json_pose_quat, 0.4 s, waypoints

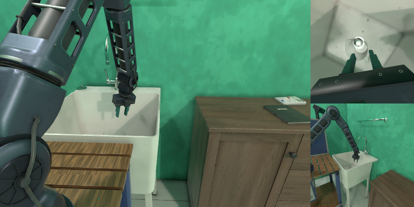R 201 580 261, -23 13 -96, 78 62 -10, 40. Camera 413 -301 720, -3 91 -41, 100 4 1
{"arm": {"position": [0.201, 0.580, 0.261], "rotation": [0.134, -0.436, -0.890, -0.010], "gripper": 0.040}}

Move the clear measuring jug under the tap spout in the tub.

{"arm": {"position": [0.206, 0.583, 0.142], "rotation": [0.134, -0.387, -0.912, -0.020]}}
